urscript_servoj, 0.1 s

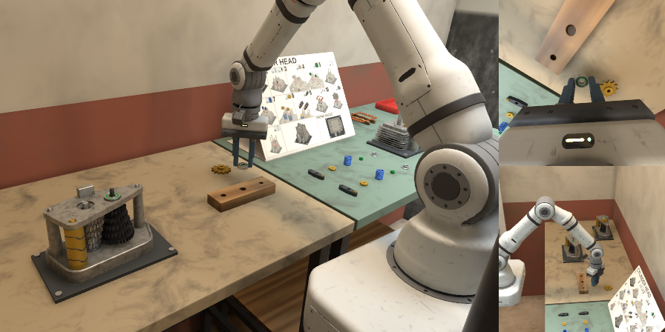R joints -1 38 102 0 40 42, 602 8 57, 0 0 -100, 66 75 0, 27. Torso joints 499. Base. Camera -183 575 496, 73 -54 -42, -58 -81 6
servoj([-0.0157, 0.6642, 1.7840, -0.0034, 0.6957, 0.7408])
rq_move(193)
set_torso([0.499])
set_base([0.000, 0.000, 0.0000])

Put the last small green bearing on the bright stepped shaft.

servoj([-0.1091, 0.6157, 1.8233, 0.0016, 0.7066, 0.8298])
rq_move(215)
set_base([0.000, 0.000, -0.0001])
